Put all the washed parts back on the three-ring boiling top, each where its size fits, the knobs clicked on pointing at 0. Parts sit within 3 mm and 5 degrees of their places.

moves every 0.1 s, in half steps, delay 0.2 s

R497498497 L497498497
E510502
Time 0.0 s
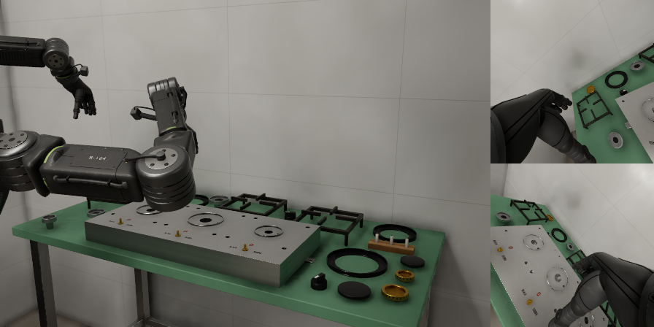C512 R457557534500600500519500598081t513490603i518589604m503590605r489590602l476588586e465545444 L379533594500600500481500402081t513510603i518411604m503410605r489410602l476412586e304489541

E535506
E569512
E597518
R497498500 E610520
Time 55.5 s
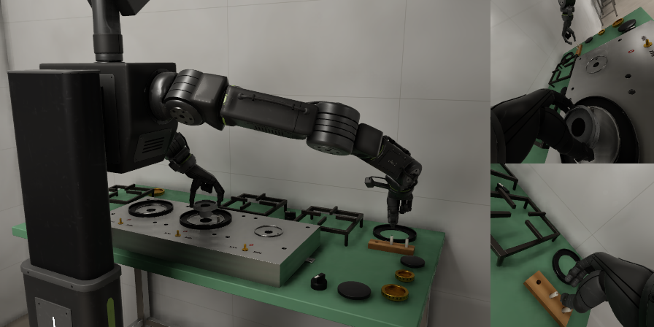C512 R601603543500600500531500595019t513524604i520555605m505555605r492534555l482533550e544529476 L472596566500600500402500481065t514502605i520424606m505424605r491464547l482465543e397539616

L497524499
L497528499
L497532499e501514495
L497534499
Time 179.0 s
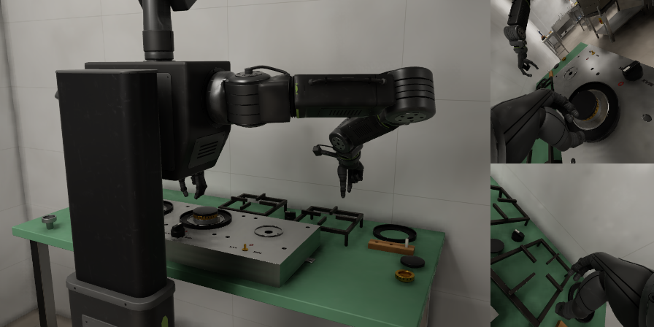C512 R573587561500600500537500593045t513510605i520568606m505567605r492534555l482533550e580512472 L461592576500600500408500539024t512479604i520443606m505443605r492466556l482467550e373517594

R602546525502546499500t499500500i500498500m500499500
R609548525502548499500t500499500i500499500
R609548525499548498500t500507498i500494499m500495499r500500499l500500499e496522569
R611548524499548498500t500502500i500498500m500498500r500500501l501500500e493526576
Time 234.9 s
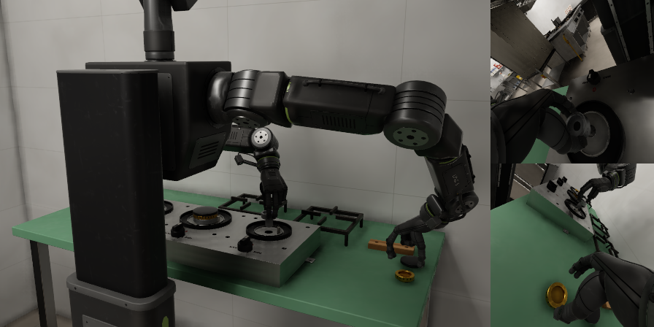C512 R595610499499600499434500575058t512504605i520574606m505574605r492533555l482533550e573518445 L516595542500600499480501598037t512486604i520437605m505436605r492465547l482465543e445546589

L493510495502500499500
L493516495
L496520498
L497522499
L497524499
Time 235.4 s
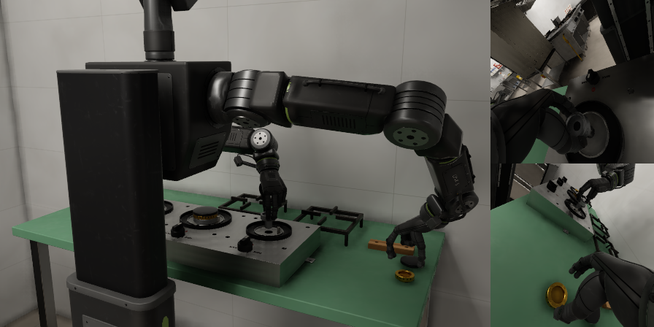C512 R595610499499600499434500575058t512504605i520574606m505574605r492533555l482533550e573518445 L516596541500600500480500598037t512486604i520437605m505436605r492465547l482465543e444547589

L496528498
L496532498
L497532499
L497528499
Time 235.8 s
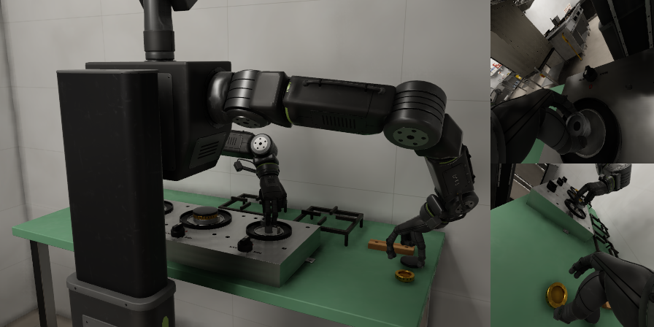C512 R595610499499600499434500575058t512504605i520574606m505574605r492533555l482533550e573518445 L516600541500600500480500598037t512486604i520437605m505436605r492465547l482465543e444549588

L497520499
L497510499
hold
hold
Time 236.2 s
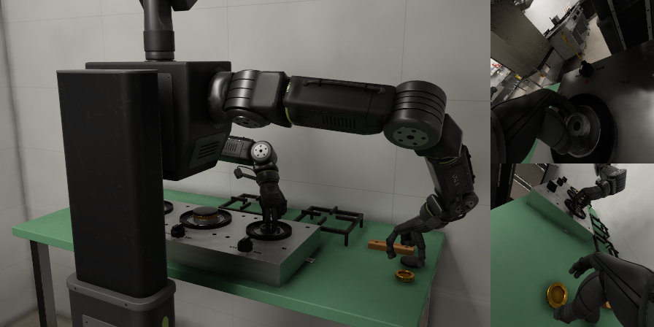C512 R595610499499600499434500575058t512504605i520574606m505574605r492533555l482533550e573518445 L516605541500600500480500598037t512486604i520437605m505436605r492465547l482465543e444551586

Lt502482496i499508499m500509498r500499500
L497498499t501494500i500503500m500503500
Lt500501500i500499500m500499500r500501500
Li500499500m500499500r500501500
Lt500501500i500498500m500498500
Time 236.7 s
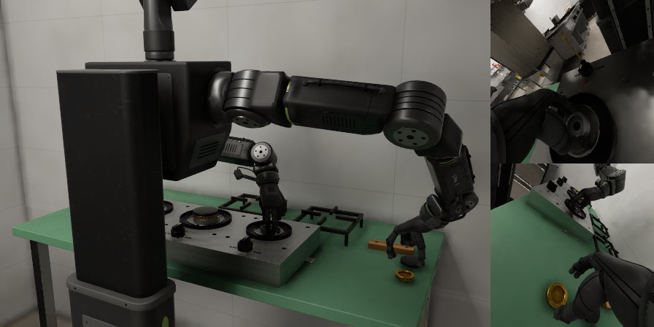C512 R595610499499600499434500575058t512504605i520574606m505574605r492533555l482533550e573518445 L516606541500600500480500598038t513487604i520437605m505436605r492464547l482465543e444551586

Lt500502500i500498500m500498500
Lt500506500i500494500m500494500r500500501l500500501
Li500494500m500494500l500502502
Lt500504500i500495500r500501505l500501504
Lt500501500r500501504l500501503
R497500499 L497496499
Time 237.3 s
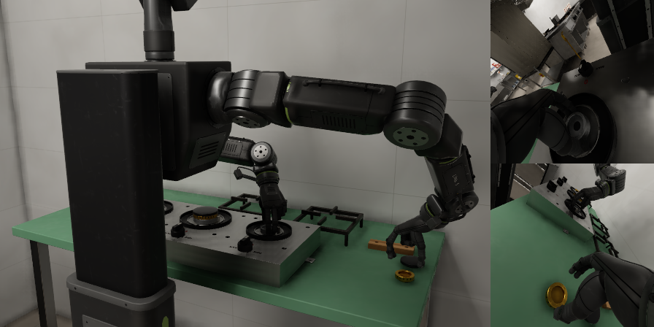C512 R595610499499600499434500575058t512504605i520574606m505574605r492533555l482533550e573518445 L516606541500600500480500598050t512493605i520431605m506430605r492465548l482466544e444551586

R497510499502500499500 L497480502500498500500r500500504l500500501
R497524499 L492464507500496500500l500500501
R497536499 L477454525500486500500
R497540499501500497500t501502500i500498500m500497500 L459452545500474500500l501500503e442474543
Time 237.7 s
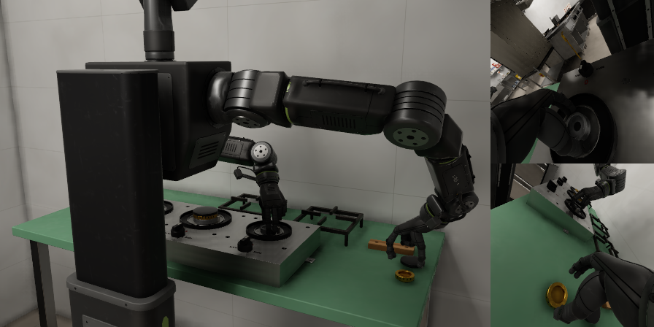C512 R595611499499600500434500575058t512504605i520574606m505574605r492533555l482533550e573519445 L516605541500600500480500598052t512493605i520429605m506428605r492466552l482467547e444551586

R497540499t501504500i500496500m500495500 L439460567500462500500e410474552
R497534499i500496500m500495500 L425466582500456500500e389474552
R497524499t500504500i500496500m500495500 L418472591500454500500r500500501e376476546
Rt500504500i500496500m500495500 L416474594500452500500e373476536
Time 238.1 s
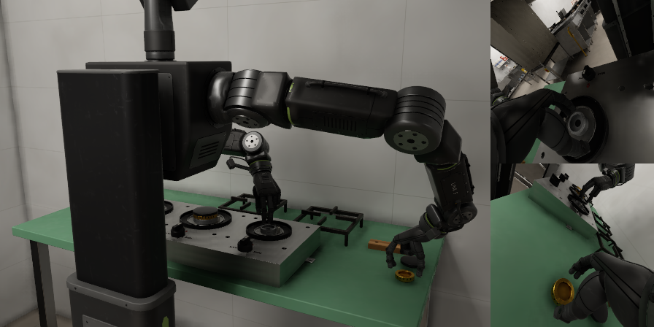C512 R595616499500600500434500575057t512504605i520574605m505573605r492533555l482533550e574521448 L512599545500600501471500596053t512494605i520428605m506428605r492466555l482467549e436547592

Rt500504500i500495500m500495500 L417476596498452501500e372474525
Rt500504500i500495500m500495500 L416476594498452501500
R497498499t500504500i500495500m500495500 L417476596500452500500
Rt500504500i500495500m500499500 L414476595500452500500
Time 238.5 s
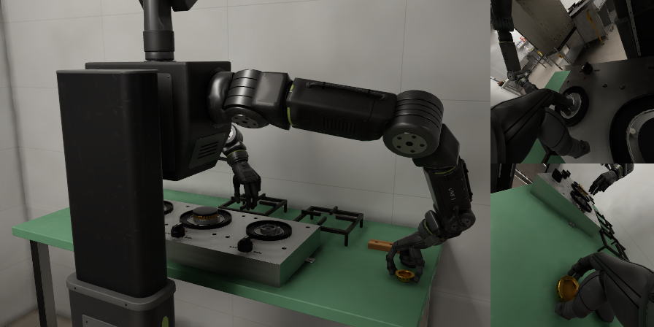C512 R595620499500600500434500575045t513510605i520568606m505566605r492533555l482533550e575523450 L498594561500600500445500584053t512494605i520428605m506428605r492466556l482467550e415544598

Rt500499500i500495500 L415476597500450500500
Ri500497500 L416478594500452500500
Rt500509499i500496499m500494499 L423480586500456500500
Rt501519497i499493498m500491497r500500498l500500498 L431482577501460502500
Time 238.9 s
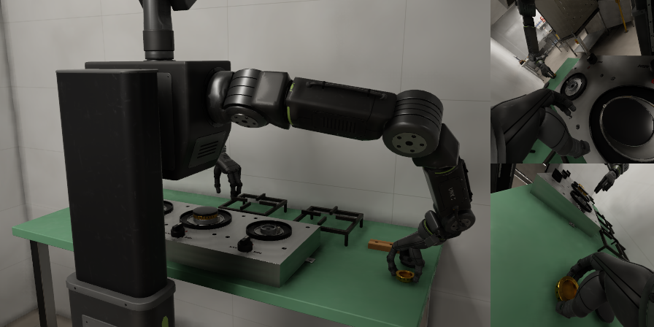C512 R595620499500600500434500575040t513511605i520563606m505564606r492533555l482533550e575523450 L485590576501600500425500566053t512494605i520428605m506428605r492466556l482467550e395539598

Rt501515498i499495499m500494498 L444484560501468502500
Rt501516498i499494499m500493498r500500497l501500498 L459488545500478500500
Rt501516497l501500498 L474494527500486500500
Ri499493499m499492498r500500498
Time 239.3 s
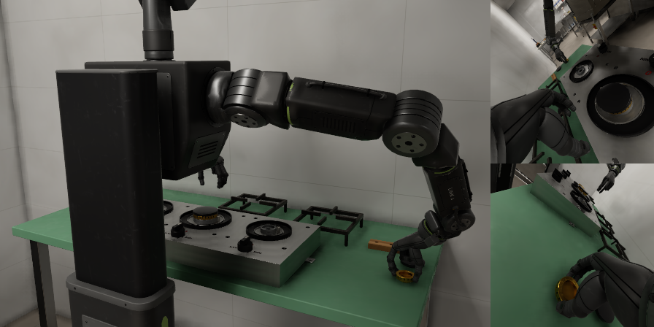C512 R595620499500600500434500575038t513512605i520561605m506563605r492533554l482533548e575523450 L473587589500600500412500547053t512494605i520428605m506428605r492466556l482467550e381535595

Rr500500498l500500498
Rr500500498l500500498 L497498502
hold
Rr500500498l500500498
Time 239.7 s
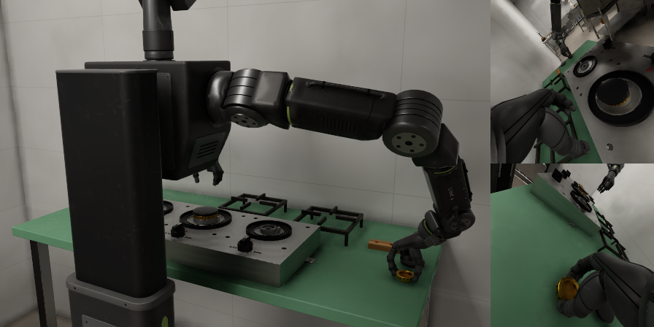C512 R595620499500600500434500575038t513512604i519562605m505563605r492533552l483533546e575523450 L470586592500600500409500542053t512494605i520428605m506428605r492466556l482467550e377533594

R497496499
R490482503500496500500t501517497i500492498r500501498l500501499
R478464510500490500500m500491497
R452452525500480500500i499491498
R423450539500470500500t500518497r499501499l500501499
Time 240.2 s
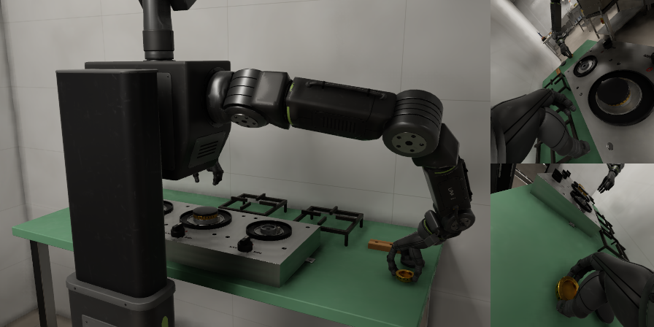C512 R595620499500600500433500575038t513512604i520562605m505563605r492533549l482533544e575523450 L470586593500600500409500542053t512494605i520428605m506428605r492466556l482467550e377533594

R399452553500462500500t501521496i499490498m500490497
R385454561500458500500t501522495m500489497 L497500499
R378456565500456500500r500501499
R375458567501454502500
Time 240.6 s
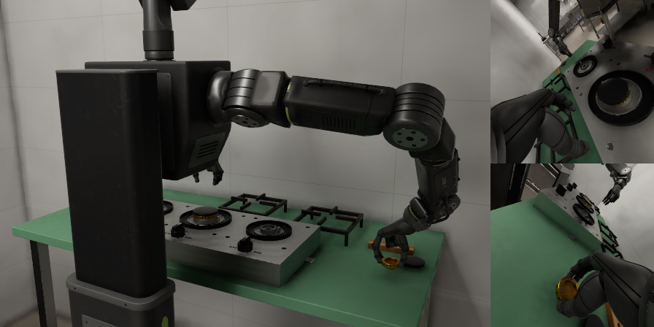C512 R587614503501600500426500567037t513512604i520562605m505563605r492534548l482534543e574519446 L470586593500600500409500542053t512494605i520428605m506428605r492466556l482467550e377533594

R372460567501454502500i498489498r500501499
R372460567501454502500
R374458566501454502500
R374458566501454502500
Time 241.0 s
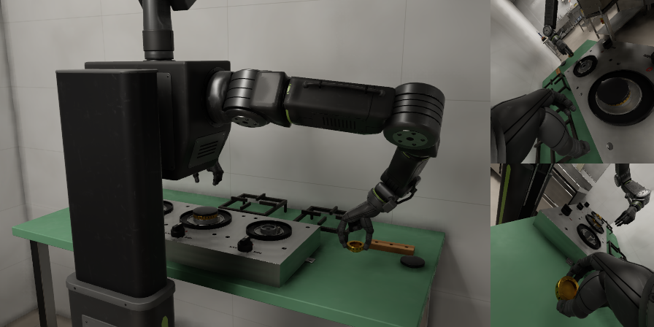C512 R566606515500600500410500544037t513513604i520562605m505563605r492535547l482535543e575520448 L470586593500600500409500542053t512494605i520428605m506428605r492466556l482467550e377533594

R374460566500454500500e521524585
R373460568500454500500e521524601
R374462566500454500500e518524616 Le504492502
R376466565499456503500e510524626
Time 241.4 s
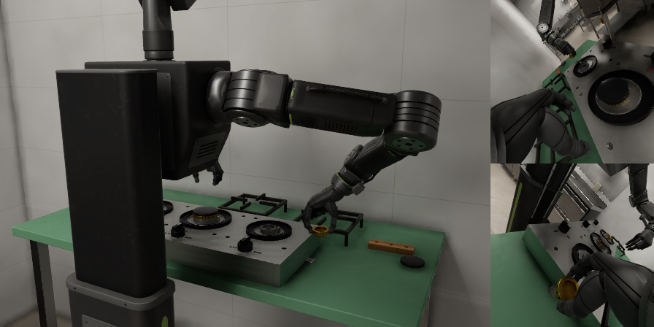C512 R546600525500600500402500520037t513513604i520562605m505563605r491536547l482535543e577523458 L470586593500600500409500542053t512494605i520428605m506428605r492466556l482467550e377533594

R383478561501458502500
R396494553501464502500
R422512538500470500500
R450524522500478500500
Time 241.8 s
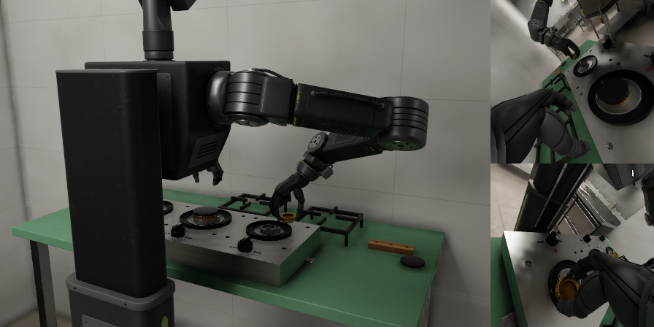C512 R526595536500600500400500495037t513513604i520562605m505563605r491536547l482535543e579527477 L470586593500600500409500542053t512494605i520428605m506428605r492466556l482467550e377532594

R474522510
R490514503501494502500
R496504500
R499500498
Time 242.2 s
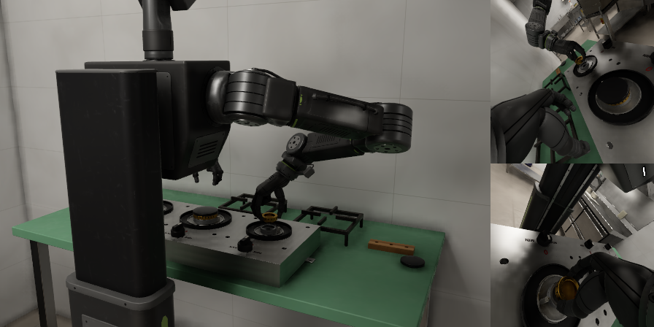C512 R516598541500600499402500481037t513513604i520562605m505563605r491536547l482535543e577532489 L470586593500600500409500542053t512494605i520428605m506428605r492466556l482467550e377532594

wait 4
R501500497
hold
R502500499
hold
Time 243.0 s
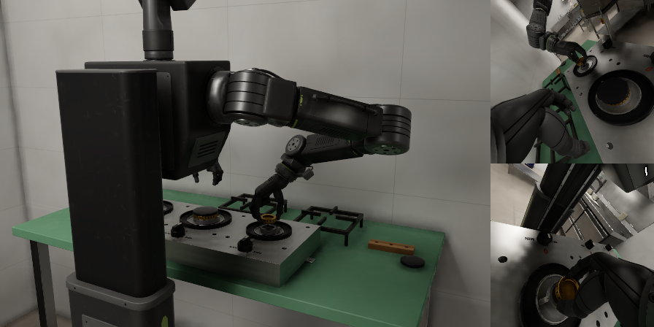C512 R516598541500600500402499480037t513513604i520562605m505563605r491536547l482535543e577532490 L470586593500600500409500542053t512494605i520428605m506428605r492466556l482467550e377532594

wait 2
R500504496t500521495i499489497m501488496r500501500
R500510496
R501516495
R500518496
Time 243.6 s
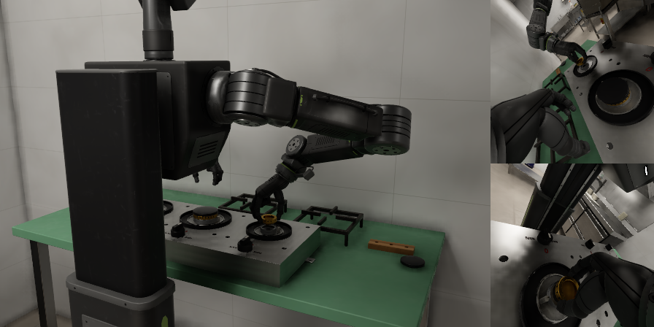C512 R516599541500600500402499480037t513513604i520562605m505563605r491536547l482535543e577532490 L470586593500600500409500542053t512494605i520428605m506428605r492466556l482467550e377532594

R498520497
R498518497t502523496m499489497
R499512498
hold
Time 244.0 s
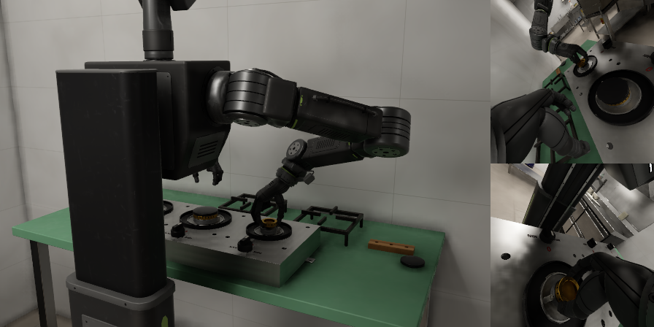C512 R516602540499600499402499480037t511512604i520561605m506562605r492536547l482535543e577534490 L470586593500600500409500542053t512494605i520428605m506428605r492466556l482467550e377532594

hold
Rt503523495
hold
hold
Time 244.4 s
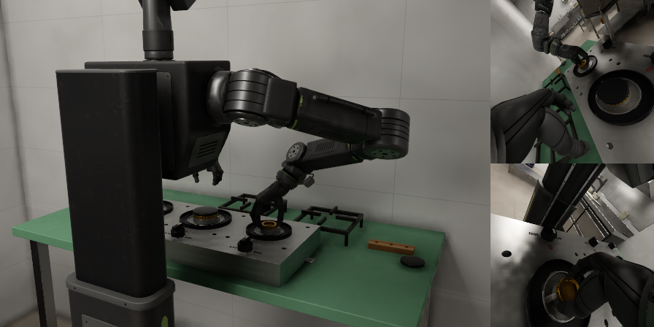C512 R516603540500600500402499480037t511512605i520561605m505563605r492536547l482535543e576534490 L470586593500600500409500542053t512494605i520428605m506428605r492466556l482467550e377532594

hold
hold
Rt501512498i499495499m500494498
R499498498t499500500i500499500m500499500
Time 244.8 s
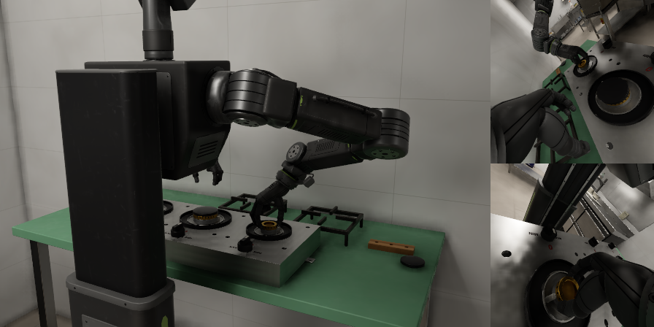C512 R516603540500600500402500480037t512512604i520561605m505563605r492536547l482535543e576534490 L470586593500600500409500542053t512494605i520428605m506428605r492466556l482467550e377532594

Rt500499500i500501500m500501500
Rt500499500i500502500m500502500
Rt500499500i500502500m500502500
Rt500498500i500503500m500503500
Rt500494500i500508500m500507500r500498502l500500502
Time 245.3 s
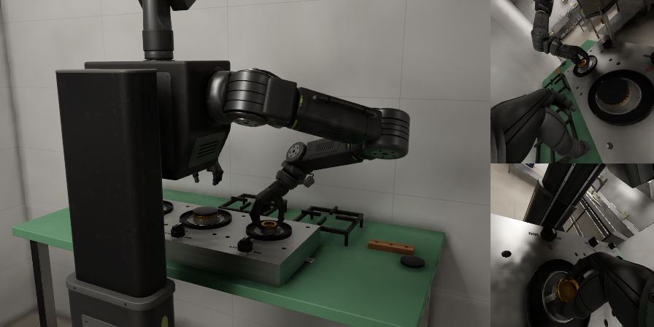C512 R516603540500600500402499480042t512510605i520563605m505565605r492536547l482535543e576534490 L470586593500600500409500542053t512494605i520428605m506428605r492466556l482467550e377532594

Rt501496500r500499503l500499502
Rt501498500i500506500r500498506l500498505
Rr500500504l500499503
R499496498t500499500i500503500m500503500r500500502 L503500498t500503500i500497500m500497500
